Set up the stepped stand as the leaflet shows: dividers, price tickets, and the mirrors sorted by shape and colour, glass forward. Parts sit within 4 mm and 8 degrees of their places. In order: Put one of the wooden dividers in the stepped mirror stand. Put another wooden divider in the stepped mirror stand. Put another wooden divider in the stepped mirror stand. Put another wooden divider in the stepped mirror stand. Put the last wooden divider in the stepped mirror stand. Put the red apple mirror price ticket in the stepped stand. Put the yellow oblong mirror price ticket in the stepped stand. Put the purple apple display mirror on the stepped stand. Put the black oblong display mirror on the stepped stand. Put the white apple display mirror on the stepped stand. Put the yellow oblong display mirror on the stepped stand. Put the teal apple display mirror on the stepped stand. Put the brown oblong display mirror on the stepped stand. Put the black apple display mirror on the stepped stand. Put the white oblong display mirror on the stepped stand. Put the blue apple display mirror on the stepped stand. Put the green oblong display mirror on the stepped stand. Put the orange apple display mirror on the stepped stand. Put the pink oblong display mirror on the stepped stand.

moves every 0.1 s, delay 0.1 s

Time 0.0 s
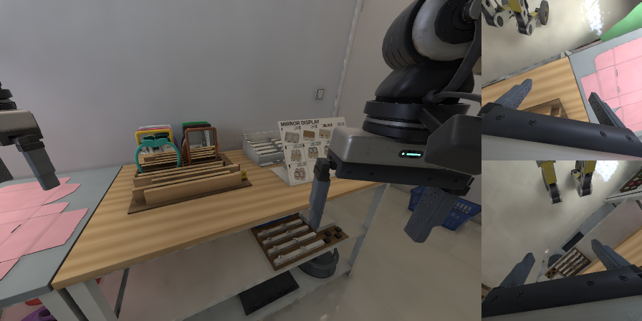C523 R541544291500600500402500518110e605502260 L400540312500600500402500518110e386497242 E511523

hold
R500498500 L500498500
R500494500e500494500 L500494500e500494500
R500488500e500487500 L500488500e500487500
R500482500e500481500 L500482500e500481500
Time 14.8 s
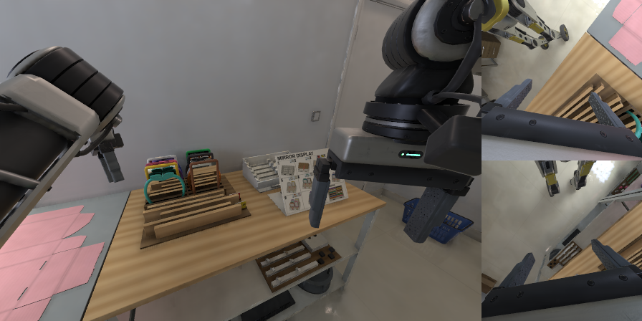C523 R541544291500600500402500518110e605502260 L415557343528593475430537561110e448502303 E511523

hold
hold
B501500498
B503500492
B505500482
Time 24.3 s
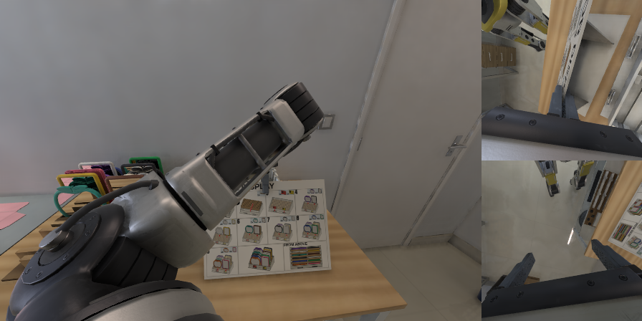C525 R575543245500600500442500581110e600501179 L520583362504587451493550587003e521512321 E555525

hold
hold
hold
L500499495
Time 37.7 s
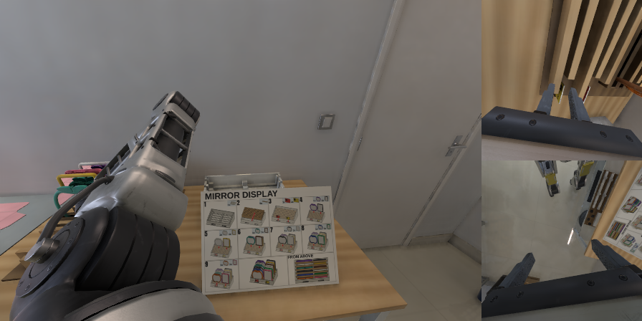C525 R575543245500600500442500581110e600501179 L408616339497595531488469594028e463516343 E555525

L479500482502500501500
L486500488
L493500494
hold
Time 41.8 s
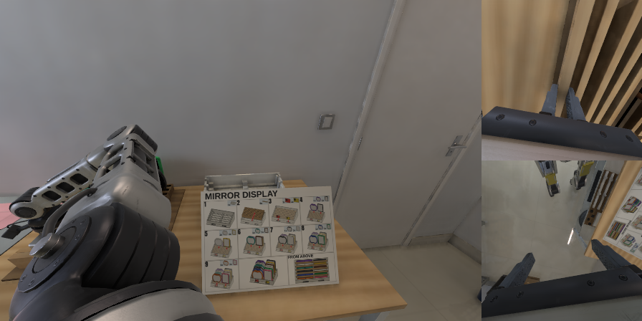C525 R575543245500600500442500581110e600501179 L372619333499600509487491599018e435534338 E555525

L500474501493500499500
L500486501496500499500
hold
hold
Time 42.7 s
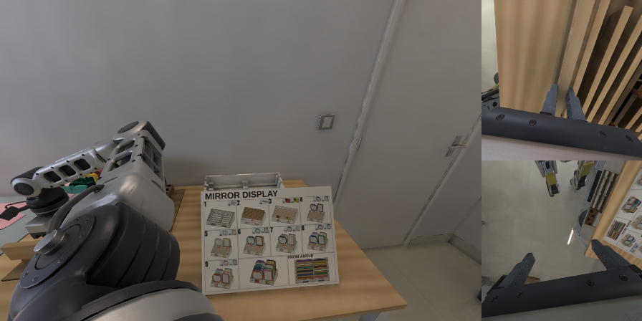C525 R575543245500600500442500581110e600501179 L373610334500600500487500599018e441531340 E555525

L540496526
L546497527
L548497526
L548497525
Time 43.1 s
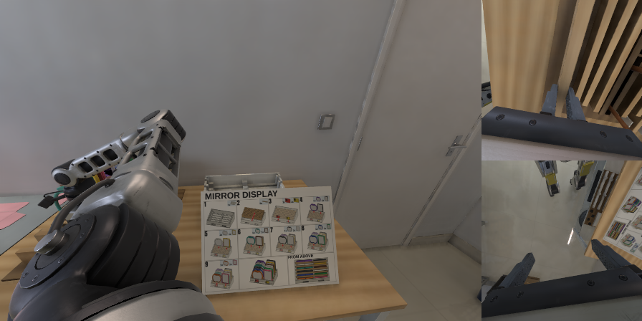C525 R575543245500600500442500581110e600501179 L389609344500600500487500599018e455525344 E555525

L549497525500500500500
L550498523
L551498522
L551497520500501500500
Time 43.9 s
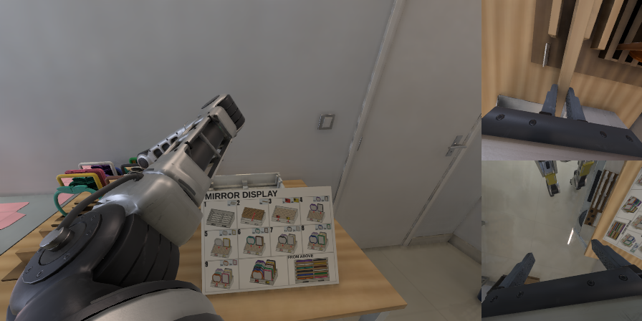C525 R575543245500600500442500581110e600501179 L432607364499600500488500599018e491517341 E555525

L552497517499501500500
L553497517
L552498517
L552498517
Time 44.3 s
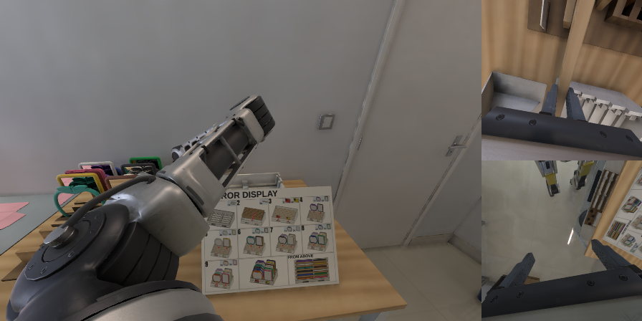C525 R575543245500600500442500581110e600501179 L454607372499600499488501599018e506518335 E555525

L552497517
L553497517501501500500
L552497517
L551498518
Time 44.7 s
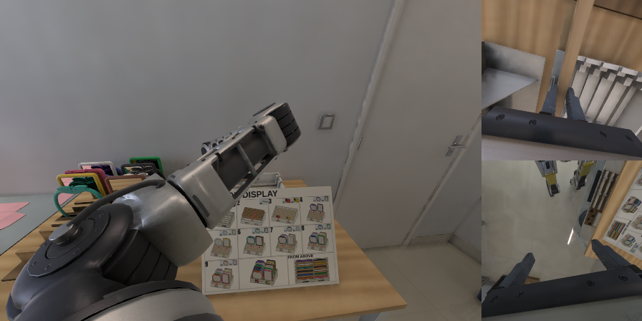C525 R575543245500600500442500581110e600501179 L477606379499600500489500599018e517520328 E555525

L550499518
L544502516
L536503514
L526502510
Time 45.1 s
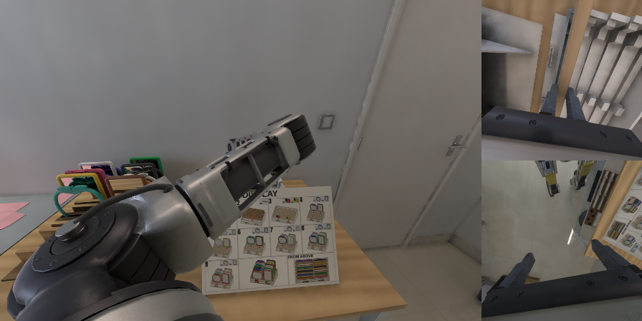C525 R575543245500600500442500581110e600501179 L498606387498600500489500599018e523525324 E555525

L517501507500500500500
L509500503
hold
L500499500
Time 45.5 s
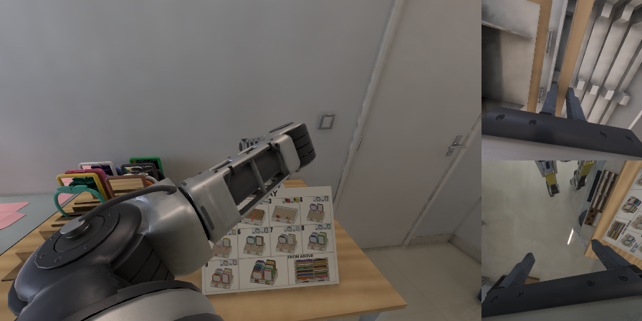C525 R575543245500600500442500581110e600501179 L506607390498600500489500599018e523528324 E555525

hold
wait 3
L500503500
L500508501
L500511501
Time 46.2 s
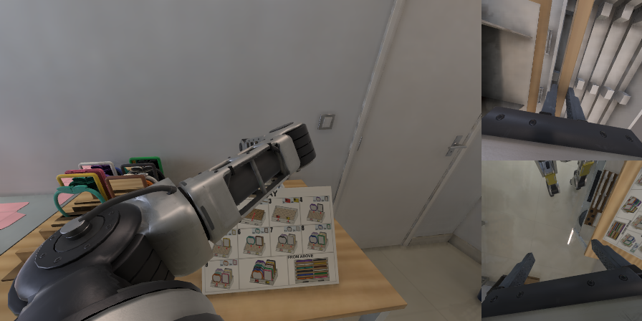C525 R575543245500600500442500581110e600501179 L506608390498600500489500599018e523529324 E555525

L500510500
L500507499
L501505500
L502502502
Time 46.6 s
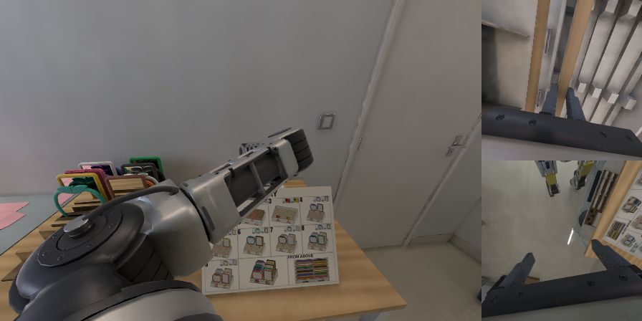C525 R575543245500600500442500581110e600501179 L506612390498600500489500599018e523531325 E555525

L504500503
L503499502
hold
hold
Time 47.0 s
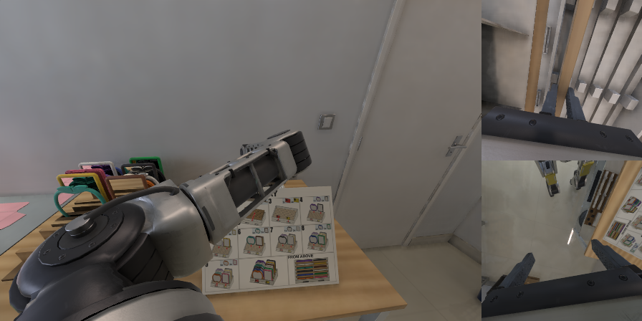C525 R575543245500600500442500581110e600501179 L507613391498600499489501599018e523532326 E555525

L501500501
L499500500
L499502500501500499500
L499504500
L499505500500500499500e497499503
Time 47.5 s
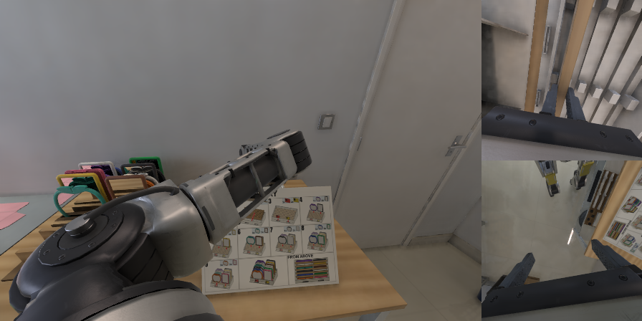C525 R575543245500600500442500581110e600501179 L506614391499600500489500599018e523532326 E555525

L499507500
L500509500
L500513500
L500515500
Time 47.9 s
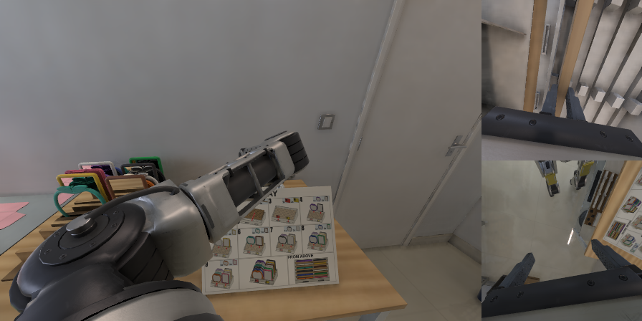C525 R575543245500600500442500581110e600501179 L506617391500600500489500599018e522533327 E555525

L500516499
L500515500
L500513500
L500509500
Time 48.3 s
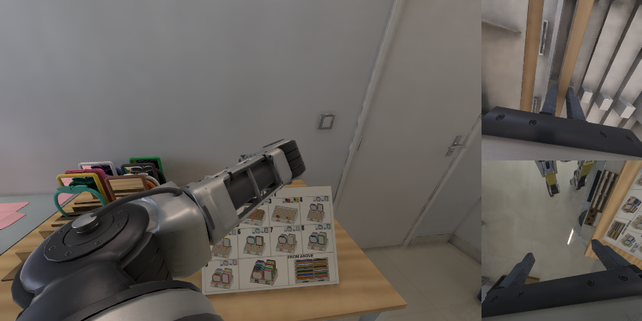C525 R575543245500600500442500581110e600501179 L506624391500600500489500599018e521538328 E555525

L500506500
hold
L500500500
hold
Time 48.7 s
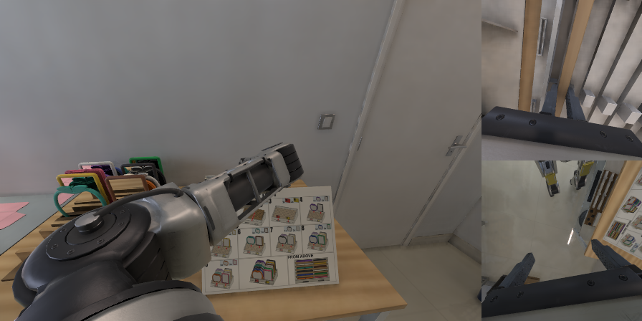C525 R575543245500600500442500581110e600501179 L506627391500600500489500599018e521540328 E555525

hold
L500500500500500500510
hold
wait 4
L499491499
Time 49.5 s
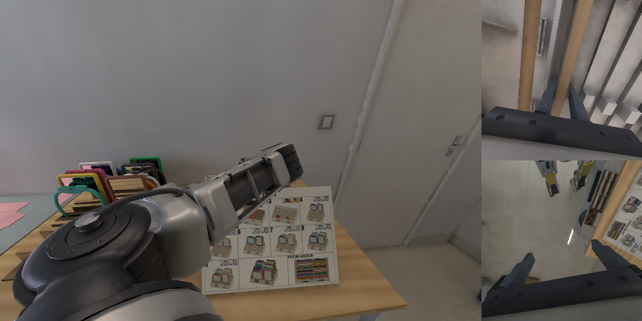C525 R575543245500600500442500581110e600501179 L506627391500600500489500599028e521540328 E555525

L496482498
L488479494
L479482489
L469486484
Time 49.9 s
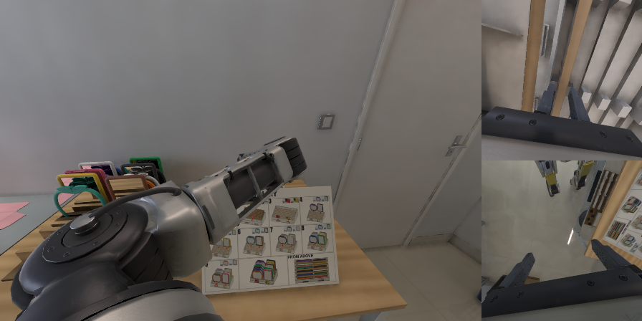C525 R575543245500600500442500581110e600501179 L504621390500600500489500599028e522535327 E555525

L462488481
L461490481
L465491483e492483504
L472494486
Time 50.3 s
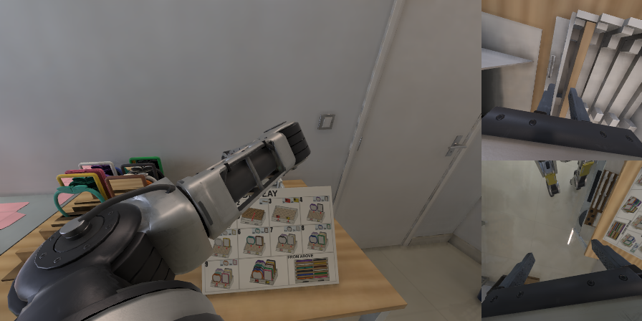C525 R575543245500600500442500581110e600501179 L489616382500600500489500599028e521528327 E555525

L480496489
L489497495500500500500
hold
hold
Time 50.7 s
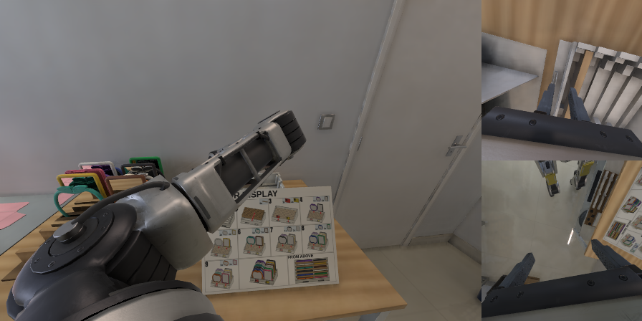C525 R575543245500600500442500581110e600501179 L480613378500600500489500599028e519523328 E555525

hold
B500500505
B500500518
L499501500 B500500533
L498501500 B500500539
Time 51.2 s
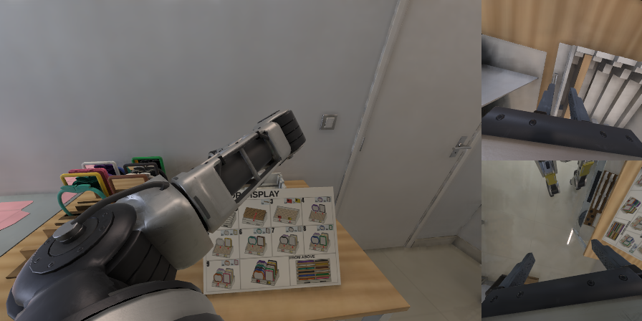C525 R575543245500600500442500581110e600501179 L480613378500600500489500599028e518523328 E555525

B500500532
hold
L502499500
hold
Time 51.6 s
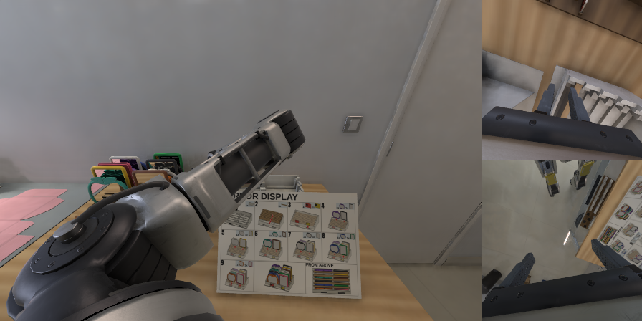C525 R575543245500600500442500581110e600501179 L480614377500600500489500599028e519523328 E555525

hold
hold
L490500497
L479500493
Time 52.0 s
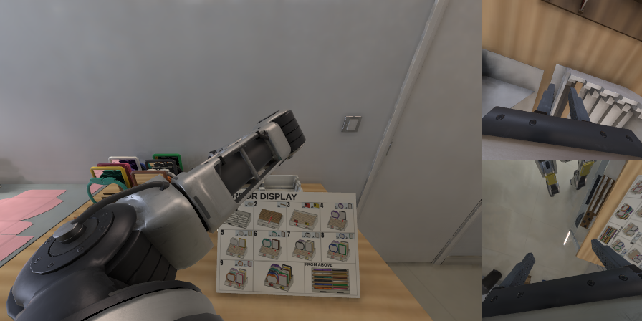C525 R575543245500600500442500581110e600501179 L480613378500600500489500599028e519523328 E555525

L466500490500501500500
L457500487
L452500485500501500500
L451501484500502500500
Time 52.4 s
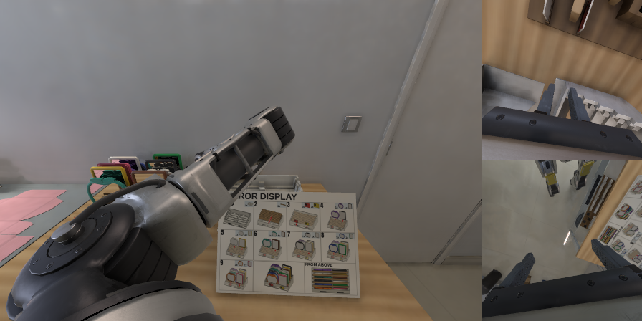C525 R575543245500600500442500581110e600501179 L467613373500600500490500600028e513522332 E555525

L450501484500502500500
L449500484500502500500
L450500485500502500500
L450500484
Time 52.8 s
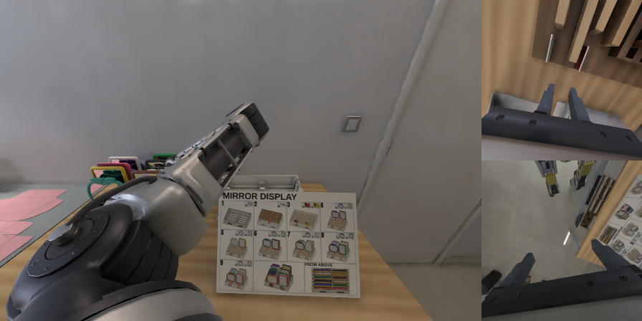C525 R575543245500600500442500581110e600501179 L445614366501600500493500600028e500521339 E555525

L450500484500501501500
L450501485500502501500
L451501485500502500500
L452500485500502500500
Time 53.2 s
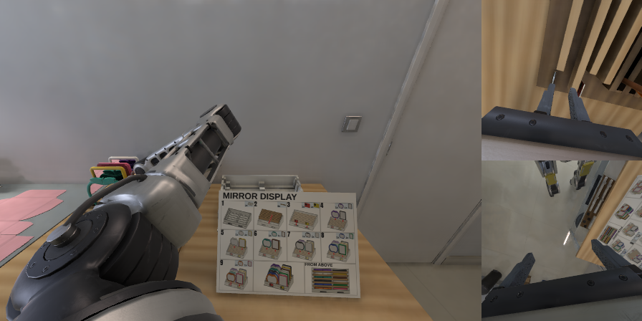C525 R575543245500600500442500581110e600501179 L424614359500600500495500600028e485523344 E555525

L458500487
L466500489
L475500492
L483500495
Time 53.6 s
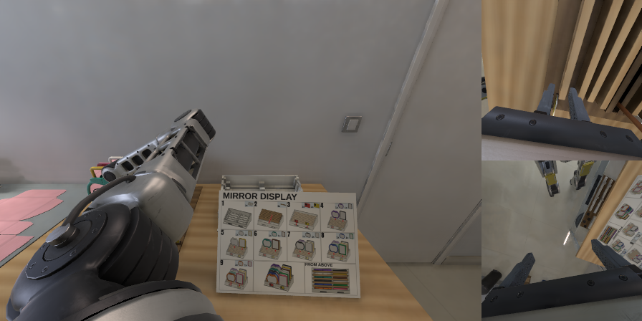C525 R575543245500600500442500581110e600501179 L406614353501600500497500600028e469526346 E555525

L492500498
hold
hold
hold
hold
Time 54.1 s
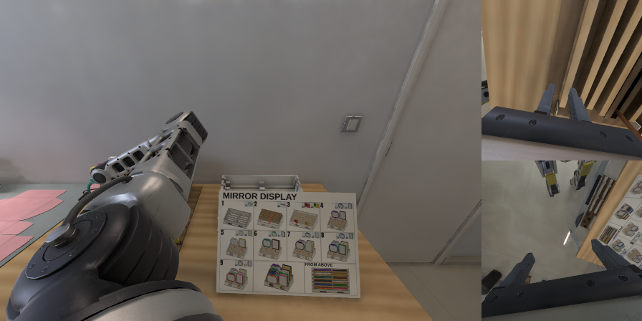C525 R575543245500600500442500581110e600501179 L402614352500600500497500600028e466527346 E555525

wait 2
L490504502
L479509505
L468514508
L460517509
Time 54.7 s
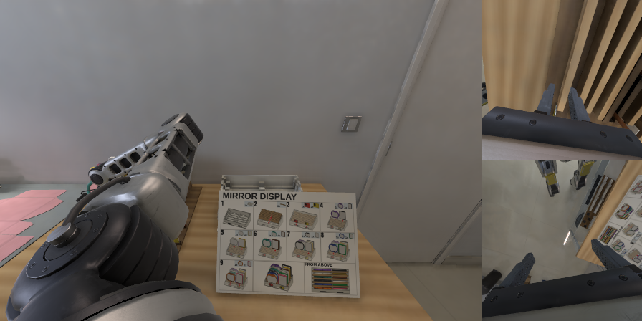C525 R575543245500600500442500581110e600501179 L397616353500600500497500600028e461529346 E555525

L457517508
L458515506
L467514504
L477514501
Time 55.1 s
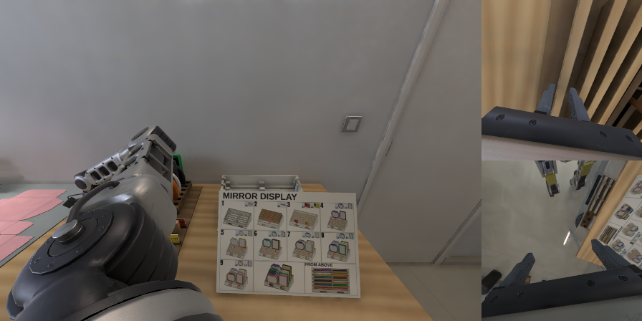C525 R575543245500600500442500581110e600501179 L380623356501600499497501600028e443536342 E555525

L488514500
L495513500
L499508501
hold
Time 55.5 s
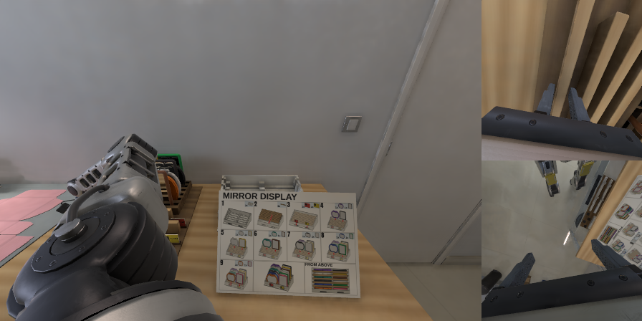C525 R575543245500600500442500581110e600501179 L374629356500600500497500600028e434539338 E555525

L500500500500501500500
L500500500500501500472
hold
hold
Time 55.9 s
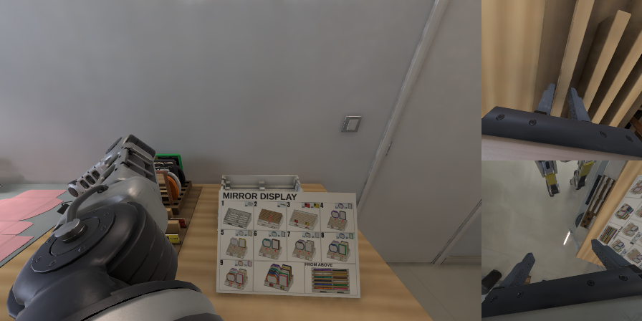C525 R575543245500600500442500581110e600501179 L373629356500600500498500600028e433539337 E555525

hold
hold
hold
L501490500
L501478500
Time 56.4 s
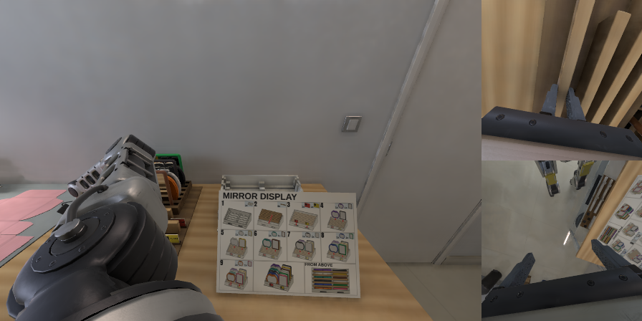C525 R575543245500600500442500581110e600501179 L374629356500600500498500600018e434539337 E555525

L500467500
L499462500
L499466500
L500475500
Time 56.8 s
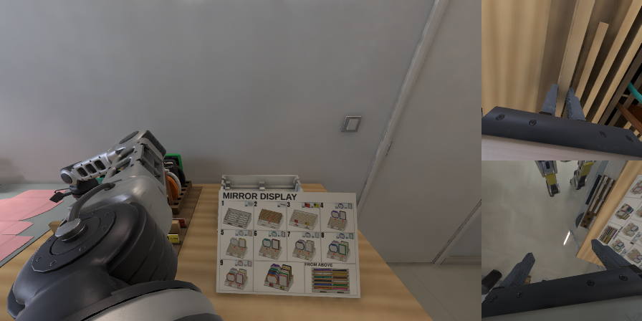C525 R575543245500600500442500581110e600501179 L374615356500600500498500600018e439537340 E555525

L500487500
L500495500
hold
hold
L511498502
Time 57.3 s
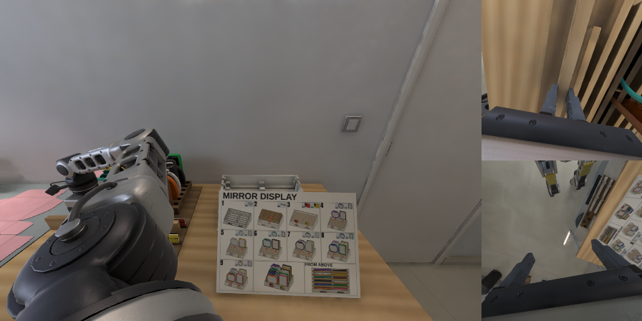C525 R575543245500600500442500581110e600501179 L374611356500600500498500600018e441536341 E555525

L523496506
L536495510
L544495512
L550495513500500500500
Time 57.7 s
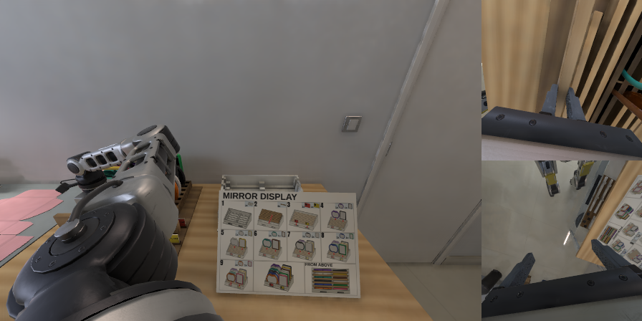C525 R575543245500600500442500581110e600501179 L382609359500600500498500600018e450534344 E555525

L552496513
L553496513
L553496513
L552496514
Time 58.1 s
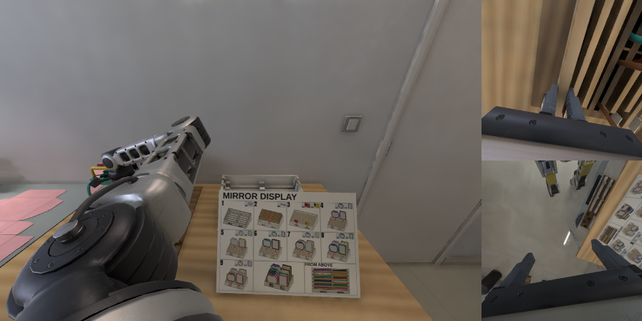C525 R575543245500600500442500581110e600501179 L404608365499600500498500600018e470529346 E555525

L552497514500501500500
L552497513
L552496513
L552496514
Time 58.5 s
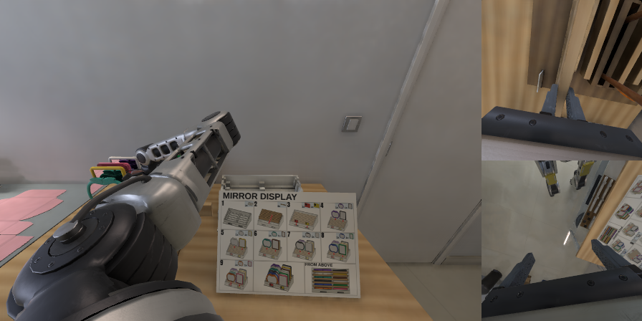C525 R575543245500600500442500581110e600501179 L427607371499600500498500600018e489526344 E555525

L552497514
L552497513
L552496513
L552496514500501500500
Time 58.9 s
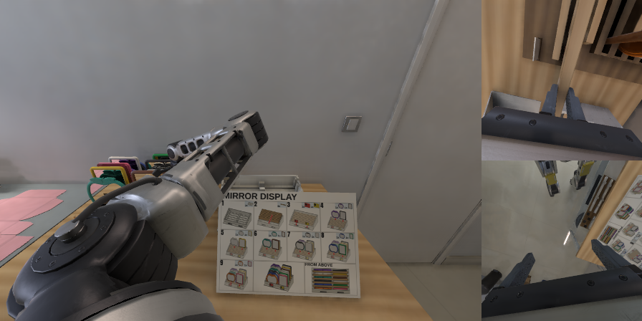C525 R575543245500600500442500581110e600501179 L449606377499600500498500600018e504525338 E555525

L552497514
L553497514
L553496514500500500500
L552496514
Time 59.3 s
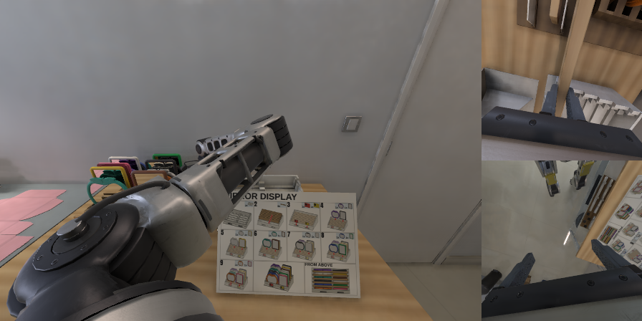C525 R575543245500600500442500581110e600501179 L471605383499600500499500600018e516526331 E555525

L552496513
L552496514500501500500
L552497514
L551498514
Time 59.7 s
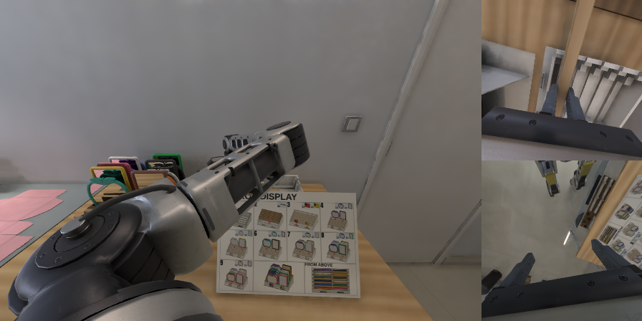C525 R575543245500600500442500581110e600501179 L494603389498600500499500600018e522529326 E555525

L550499513
L544500511
L536502509
L526502508
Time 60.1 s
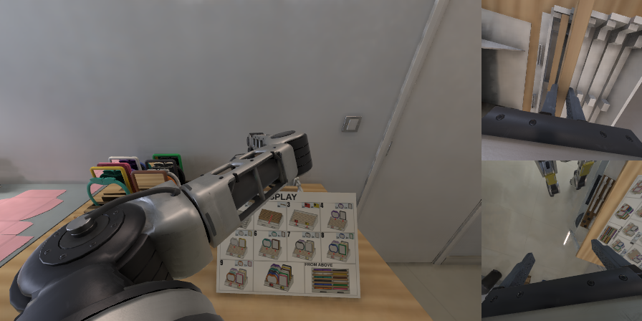C525 R575543245500600500442500581110e600501179 L515603395498600499499501600018e523533325 E555525

L517502505
L508501503
hold
L500499500
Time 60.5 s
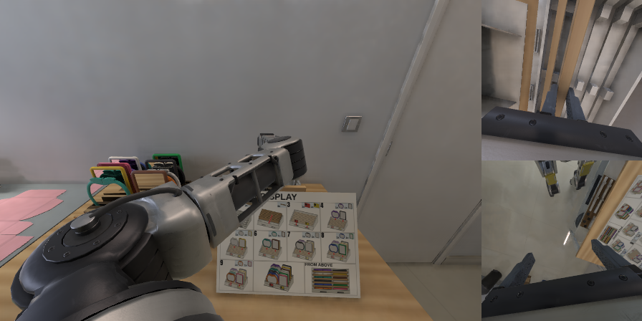C525 R575543245500600500442500581110e600501179 L523604397498600500500500600018e522536327 E555525

hold
hold
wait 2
L500506500
L501512499
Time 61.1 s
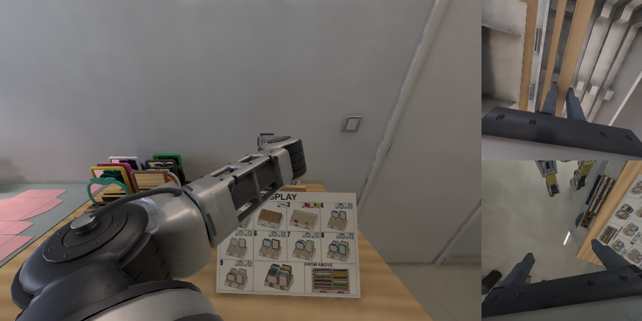C525 R575543245500600500442500581110e600501179 L523605397499600500500500600018e522536327 E555525

L501514499
L501511500
L500508500
L500505500
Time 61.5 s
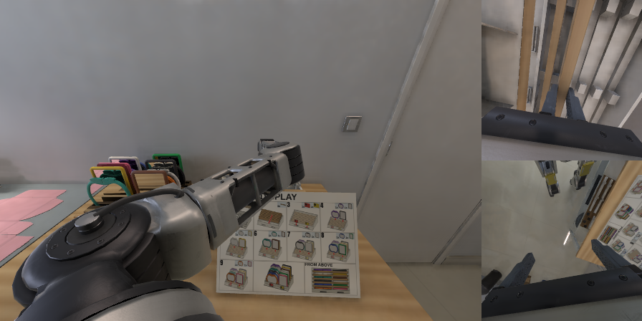C525 R575543245500600500442500581110e600501179 L523610397499600500500500600018e522539327 E555525

L503502501
L505500502
hold
L501500501501500500500
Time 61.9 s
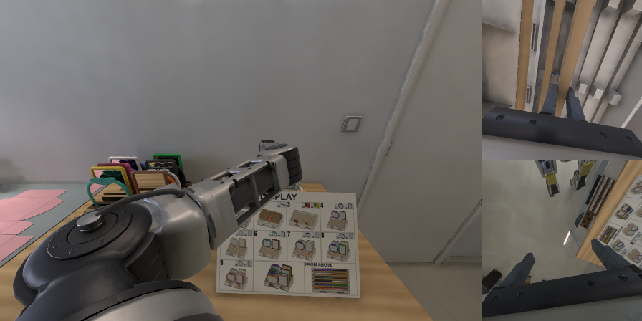C525 R575543245500600500442500581110e600501179 L525611398498600500500500600018e521540328 E555525

hold
hold
L500499500
L499500500500500500500
L499502500500500499500
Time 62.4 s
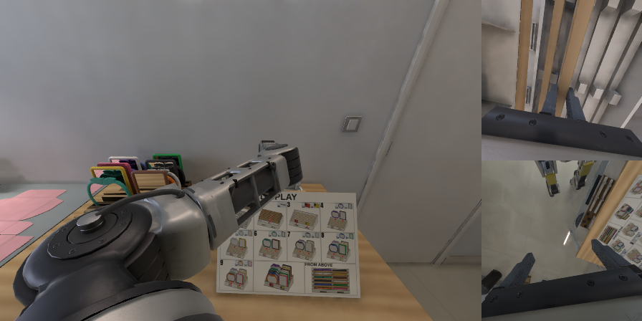C525 R575543245500600500442500581110e600501179 L525611398499600500500500600018e521540328 E555525

L499504500
L499505500500500499500
L499507500
L499510500
